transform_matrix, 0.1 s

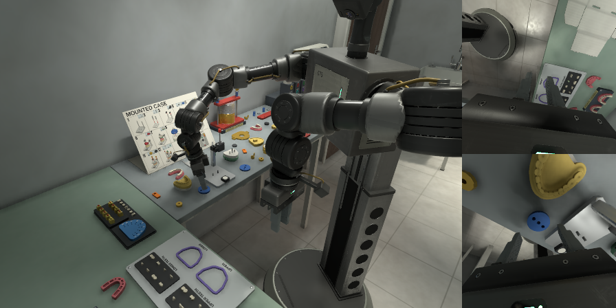R 555 -135 50, -22 2 -98, -8 -100 0, 72. L 431 370 251, 0 0 -100, 84 54 0, 28. Base. Camera 669 870 755, -19 -85 -50, -97 22 0
right matrix: 0.973 -0.083 -0.217 0.555 -0.081 -0.997 0.018 -0.135 -0.218 0.000 -0.976 0.050; gripper: 0.072
left matrix: -0.542 0.840 -0.002 0.431 0.840 0.542 0.002 0.370 0.003 0.000 -1.000 0.251; gripper: 0.028
base: 0.000 0.000 0.000

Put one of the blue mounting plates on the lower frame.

right matrix: 0.974 -0.083 -0.209 0.557 -0.080 -0.997 0.021 -0.135 -0.210 -0.003 -0.978 0.036
left matrix: -0.543 0.840 -0.002 0.431 0.840 0.543 0.002 0.370 0.003 -0.001 -1.000 0.251
